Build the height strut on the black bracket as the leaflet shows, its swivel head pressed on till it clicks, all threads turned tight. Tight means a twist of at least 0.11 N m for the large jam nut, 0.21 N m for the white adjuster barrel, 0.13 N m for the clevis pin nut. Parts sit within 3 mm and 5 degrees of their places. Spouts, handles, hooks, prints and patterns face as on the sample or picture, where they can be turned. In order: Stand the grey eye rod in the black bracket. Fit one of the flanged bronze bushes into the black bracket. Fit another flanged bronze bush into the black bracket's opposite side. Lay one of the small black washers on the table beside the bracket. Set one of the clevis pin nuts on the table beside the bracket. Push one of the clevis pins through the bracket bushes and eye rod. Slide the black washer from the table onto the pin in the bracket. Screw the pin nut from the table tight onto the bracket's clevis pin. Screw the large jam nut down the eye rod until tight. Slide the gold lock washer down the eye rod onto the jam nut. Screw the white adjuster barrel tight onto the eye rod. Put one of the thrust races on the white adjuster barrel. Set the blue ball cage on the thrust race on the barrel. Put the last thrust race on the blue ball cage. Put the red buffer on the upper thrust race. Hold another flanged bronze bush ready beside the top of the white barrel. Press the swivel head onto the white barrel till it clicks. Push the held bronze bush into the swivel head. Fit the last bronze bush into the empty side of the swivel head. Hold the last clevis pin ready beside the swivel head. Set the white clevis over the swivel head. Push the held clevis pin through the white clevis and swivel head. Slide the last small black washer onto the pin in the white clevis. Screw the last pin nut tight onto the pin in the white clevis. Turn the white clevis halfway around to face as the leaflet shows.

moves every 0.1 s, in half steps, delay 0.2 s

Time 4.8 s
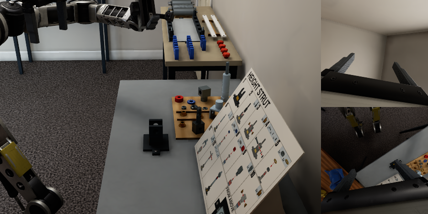C528 R431571488500600500536500593110e390528430 L494552517518448416485414550110e431586612

L437528464540528459500e518470485
Re500500500 L447542473546526463500e514464486
L459552482549524466500e513462484
L472560494552520469500e508466488
L485564506553514471500e506464489
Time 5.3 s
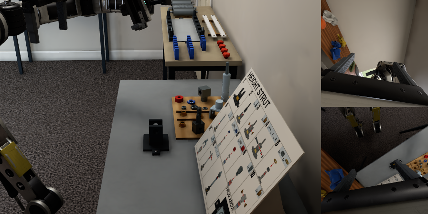C528 R431571488500600500536500593110e390528430 L477558507479483404461411524110e435578608

L498564518555510475500e503460490
L509560529558504478500
L519556538558500478500
L528550549555496481500
L533542558554490484500e494464496
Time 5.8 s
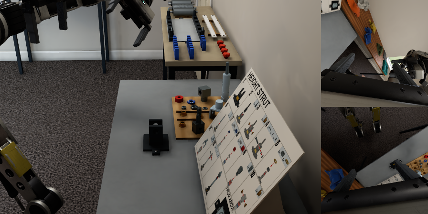C528 R431571488500600500536500593110e390528430 L475573510471534411443419488110e437568605

L535532564551486482500e492460497
L535522568549486483500e490464497
L531518574550490485500e493470494
L523514577549496488500e495468491
L515508578548500490500e493470492
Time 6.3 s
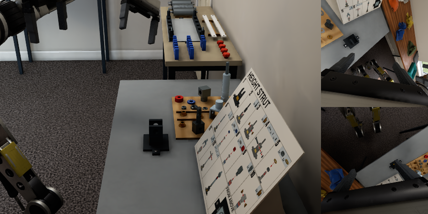C528 R431571488500600500536500593110e390528430 L484584527487577437435446447110e435559604

L508502576547502493500e491472493
L504496571541500495500e493472492
L501490564535500497500e492476495
L500488556531500497500e493480494
L499488548525498499500e494484496
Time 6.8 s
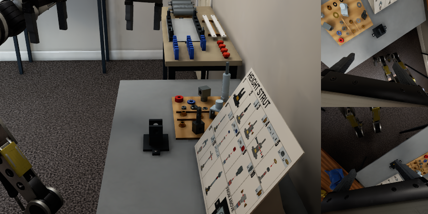C528 R431571488500600500536500593110e390528430 L488585550496598479433482428110e433551602

L499488537519498499500
L499490526515498499500
L498494518511498500500
hold
L501500502
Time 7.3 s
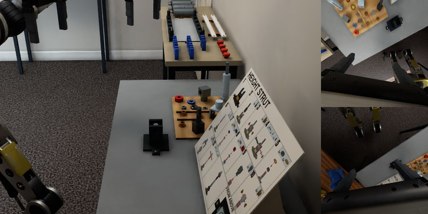C528 R431571488500600500536500593110e390528430 L487582560497600499434497425110e432547601

hold
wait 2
B501500508
B504500524
L499500503 B506500541
B508500554
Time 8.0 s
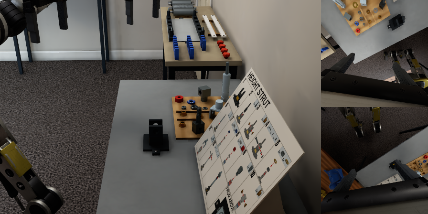C528 R431571488500600500536500593110e391528430 L487582562497600500434498424110e431546601

R499500503 L499500503 B509501561
R501500502 B510501563
B509500559
L500500500 B507500549
B505500534
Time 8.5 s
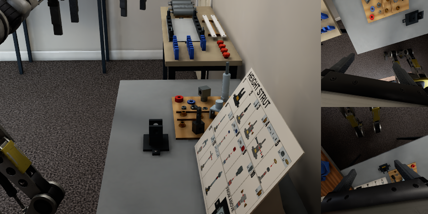C528 R439571505500600500516500599110e410528439 L478582588497600499451498413110e415547615

B503500517
R499500498 L501500497 B505500504
R499500496 B514500501
L504500499 B527500504
B540501507
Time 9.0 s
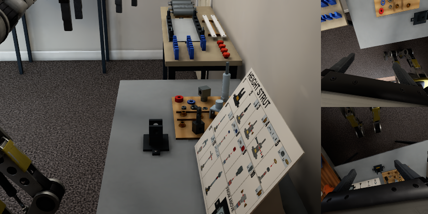C528 R442571514500600500505500600110e421528446 L471581601498600499461498408110e406547621

B550501509
L502502499 B557501510
B561500511
B562500511
B559501511
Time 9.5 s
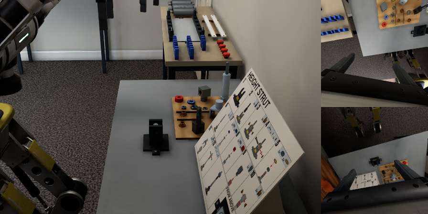C528 R467571516500600500502500600110e445528447 L495581604497600499464498407110e426546622

B553501510
B545500508
B535500506
B523500504
B510500502
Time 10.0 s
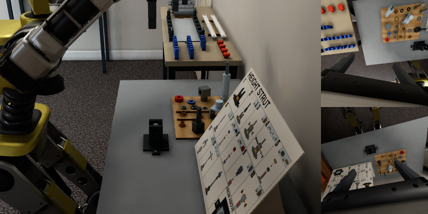C528 R497571519500600500498500600110e479528449 L521582608497600499467498405110e453546623

hold
hold
hold
hold
hold
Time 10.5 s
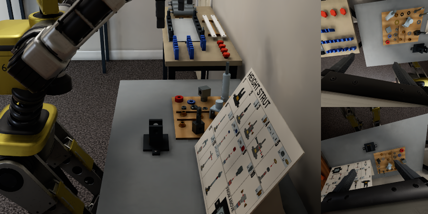C528 R501571519500600500498500600110e485528450 L524581608497600499468498405110e458546624

hold
R499510496506506500500 L502504489500506500500
R498522488513514501500 L505512474500512500500
R497540475525524503500 L511520451500522500500
R496560467536536505500 L513530428499534498500
R494578457547546512500 L517540406499544498500
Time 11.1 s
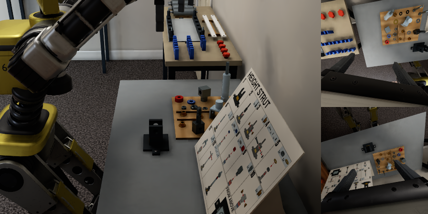C528 R501573518500600505503495600110e486529446 L525583606497600499464498407110e459546623

R491588450555552520500e479576352 L521546393499550498500
R490594446558554527500e460594351 L523548386499554498500
R488592447560552533500e442612360 L522548384499556498500e553496454
R488590447559548537500 L523548386499554498500e556498446
R489586444559544542500 L521548387499554498500e557504442
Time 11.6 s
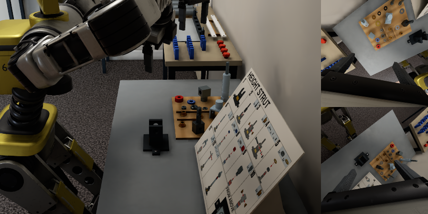C528 R499595506498587549547458577110e482547409 L530594580498600500428499430110e469546617

R492582445556536545500 L521546393497550499500e555510438
R493578447552530546500 L519542400497548499500
R494576446550524547500 L517538412499542498500
R493576447549520550500 L514532426499536498500
R493570449548516548500 L512524442499528498500
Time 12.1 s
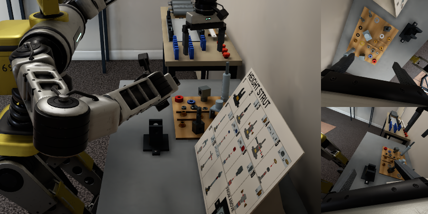C528 R496619491497547588587459525110e459579384 L536607550499600500404499474110e485548600

R495562453544510543500 L508518460499518498500
R496548463535506536500 L506510476500510500500
R497532475522502524500 L503504490500504500500
R498518488513500512500
R499508496
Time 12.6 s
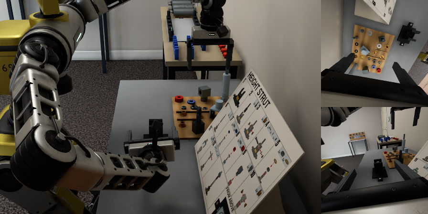C528 R495637478498506600600494502110e452592383 L539613535500600500400500497110e492551589

R500502500501500502500
hold
R500498500
hold
hold
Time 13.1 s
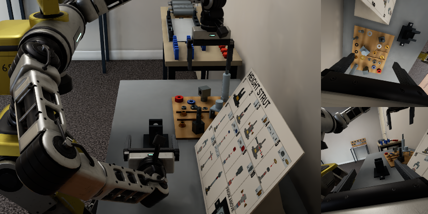C528 R494639476498500600600500502110e454594384 L539613535500600500400500497110e492551589

hold
L498510494498496501500
L493522488497488499460
L484544476495476498460
L478560466492466497460
L475572463490460497473e507514495
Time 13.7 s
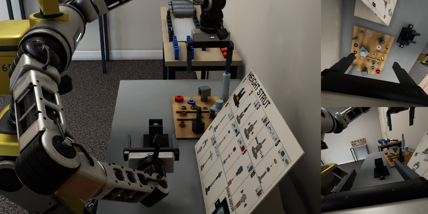C528 R494639476498500600600500502110e453594384 L538616534500600499400500493102e492552589

L475574463489460498500
L480558471491468499500
L488540481494480500500
L495530491497490499500
L497522499
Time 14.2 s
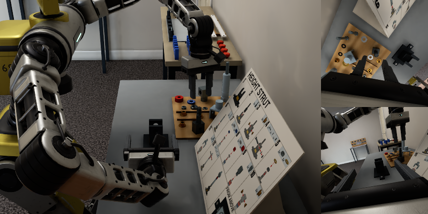C528 R494639476498500600600500502110e453594384 L532633524504600491408500460044e494557588

L500512500
hold
hold
hold
hold
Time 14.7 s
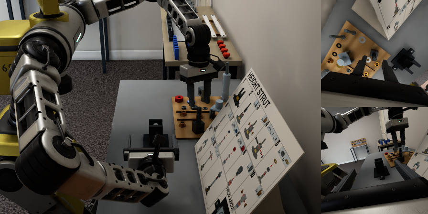C528 R494639476498500600600500502110e453594384 L531638523505599491410500456044e495559587

L500506500
L500514500500502500500
L500528500
L502538499500502500500
L502552499
L500560500
L498556501
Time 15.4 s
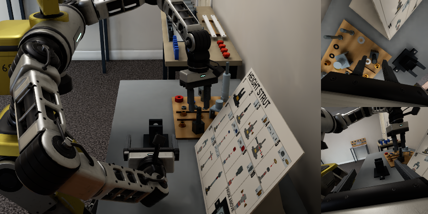C528 R494639476498500600600500502110e453594384 L532643523505599490410500457044e496562586

L500544500
L500530500
L500518500
hold
L500502500
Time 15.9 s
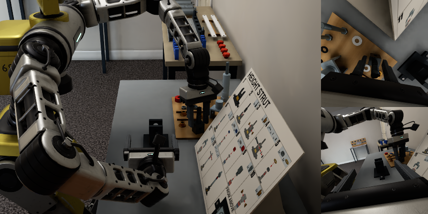C528 R494639476498500600600500502110e453594384 L532657523504599491409500458044e498569584

L500500500500502500460
L500500500500502500460
L500500500500500500467
hold
hold
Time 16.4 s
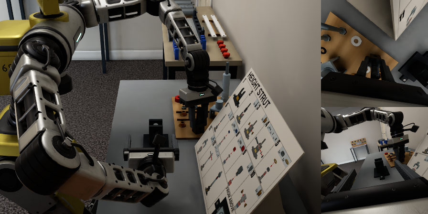C528 R494639476498500600600500502110e453594384 L532658523504599491409500459032e498570584

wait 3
L500486500
L500472500e496476501
L494450496498502501500
L482432492498506501500
L467418487497512499500
L448416482497518499500
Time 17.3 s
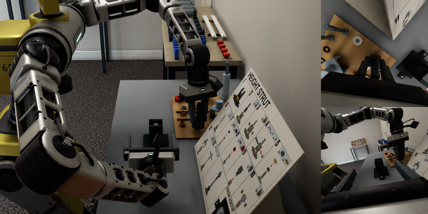C528 R494639476498500600600500502110e453594384 L531654523504599490409500458032e498566585

L423436472496526500500
L404464462494532500500
L399484460493534498500
L405496464493532498500e498486490
L429504472494524500500e501492487
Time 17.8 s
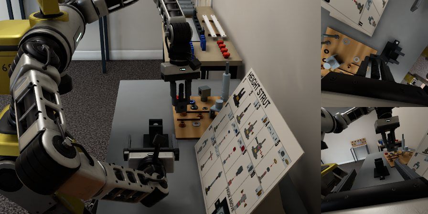C528 R494639476498500600600500502110e453594384 L514635516503599486402500478032e493555589

L454512481496516501500
L477520492498508501500
L493522498
L500512500
hold
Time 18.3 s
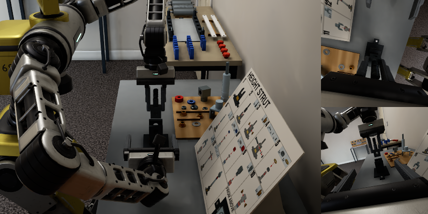C528 R494639476498500600600500502110e453594384 L497637509500598481400500498032e494554586

hold
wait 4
L502504499
L503510497497500499500
L501512497
L498508501
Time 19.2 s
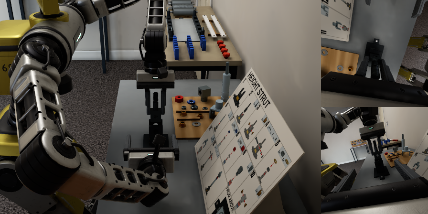C528 R494639476498500600600500502110e453594384 L497640509500598481400500498032e495556585

L499504503
L500500506
L500500504
L500502504
L500506500506500500500
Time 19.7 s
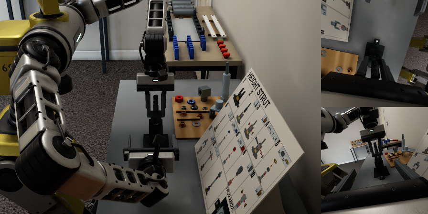C528 R494639476498500600600500502110e453594384 L497642509501598479400500498032e495557586

L500508500509500501500
L500504500507500502500
L500500500
hold
hold
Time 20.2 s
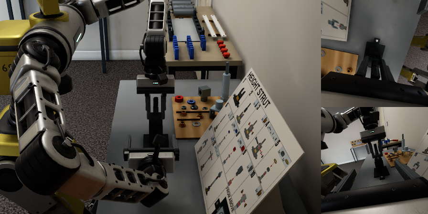C528 R494639476498500600600500502110e453594384 L497643509500599484400500499032e496557583

L500504500505500496500
L501512497508500493500
L501518497507500491500
L499518498505500490500
L497516499
L498514501501500497500
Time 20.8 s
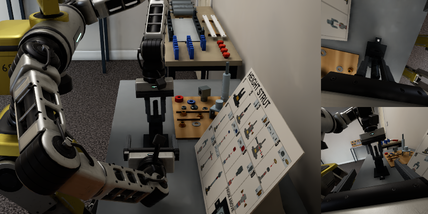C528 R494639476498500600600500502110e453594384 L497646509505599488400505499032e497557579

L496508501
L494502500
L496500500
L497502499499500503500
L500504500498500507500
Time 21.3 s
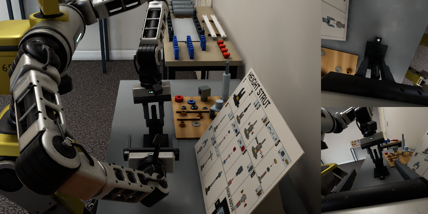C528 R494639476498500600600500502110e453594384 L496649509508599489400508499032e498558576

L502504499498500511500
L502502499500500511500e501506504
L504502499500500506500
hold
hold
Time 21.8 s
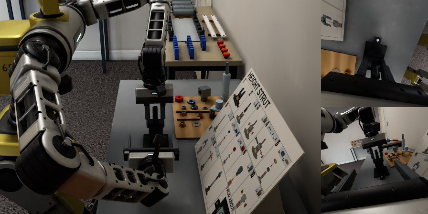C528 R494639476498500600600500502110e453594384 L497650509501599489400501499032e498560577

L501500502
hold
L501502502500500500513
R500500500 L500502500
hold
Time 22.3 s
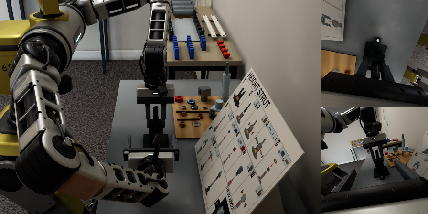C528 R494639476498500600600500502110e453594384 L497650509500599489400500499032e498560578

hold
hold
hold
L500490500
L500476500
L500456500
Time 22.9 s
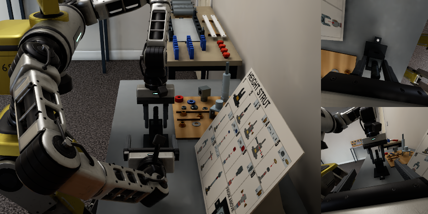C528 R494639476498500600600500502110e453594384 L497650509500599489400500499045e498560578

L500438500
L500428500
L503430503
L511448513503500501500
L522474524
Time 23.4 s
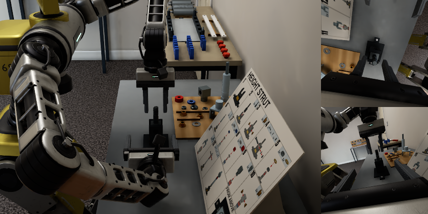C528 R494639476498500600600500502110e453594384 L497635509501599489400500499045e495553581

L536506538504500500500e493502522
L548532552508500499483
L558550561508500499500
L561562564509500501500
L555560558509498501500
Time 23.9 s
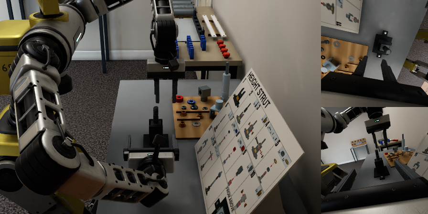C528 R494639476498500600600500502110e453594384 L506635519500600493400500499028e493552587

L545552549506500500500
L531540535504500499500
L519530521504500499500
L510524509
L503520501
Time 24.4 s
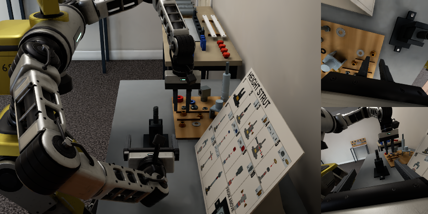C528 R494639476498500600600500502110e453594384 L518649532500600499400500498028e494561592

hold
hold
L500500500
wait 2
L500504500
L500512500
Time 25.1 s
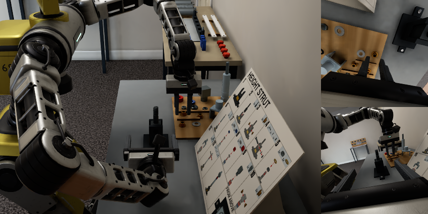C528 R494639476498500600600500502110e453594384 L519652533500600500400500499028e495564592

L500522500
L500530500
L500532500e506510489
L502532499e506512489
L502524499
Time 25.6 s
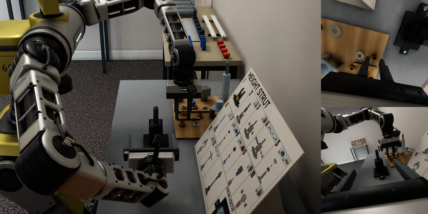C528 R494639476498500600600500502110e453594384 L519658533500600500400500499028e495566591

L500514500
L498506501
hold
L500500500
L502500499500500500472
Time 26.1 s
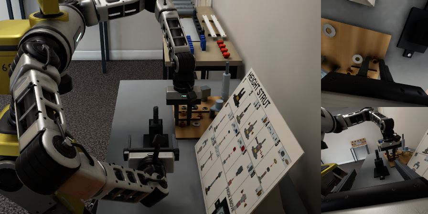C528 R494639476498500600600500502110e453594384 L519662533500600500400500499028e497569590

hold
hold
hold
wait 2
R501496508 L500488500
R502490521500500500460 L498478501
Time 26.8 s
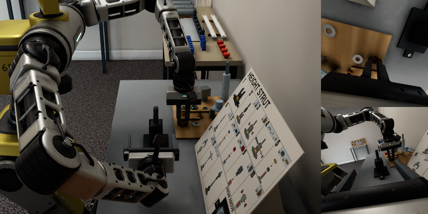C528 R494639476498500600600500502110e453594384 L519662533500600500400500499015e497569589

R503480542500500500460 L497474497494500500500
R506470560500500500460e525502510 L493474492485500499500
R508462576500500500460e535502514 L486472486470500501500
R508456587 L475466475453500501500
R508460581 L466456466434500500500
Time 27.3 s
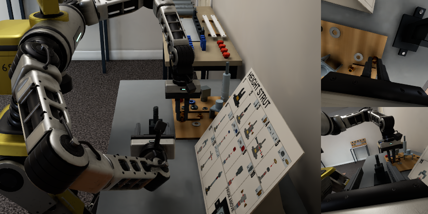C528 R495634487498500600600500502054e457594385 L518656532501600492400500499015e495566593

R506466566 L459446460419500501500
R505476545 L456442459415500501500
R502486527 L457438461414500499500
L464444467423500500500
R501498502 L470452473434500500500e439578532
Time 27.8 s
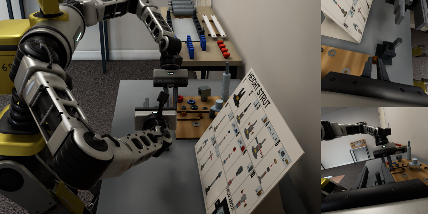C528 R497625504498500600600500502037e467597391 L509644523500577436400499499015e478578618

L471454475438500500500
L470452477440500500500
L471456479442500499500
L479466485454500498500
L489478487472500500500
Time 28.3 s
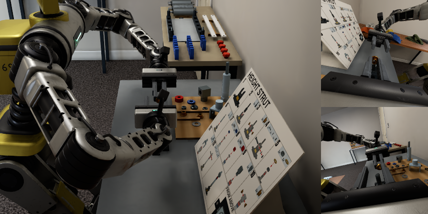C528 R497625505498500600600500502037e467597391 L499628515501519402400500498015e461600627

L494490483487500501500
L497496482496500500500
hold
hold
hold
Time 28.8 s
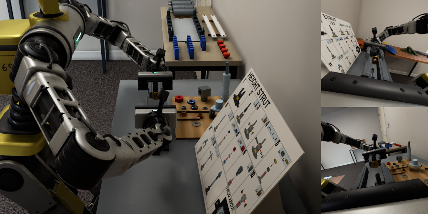C528 R497625505498500600600500502037e467597391 L497624511502500400400500498015e456611625

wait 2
R501500502
R500500506
R500500511
R501498513
R501498515
R499500515
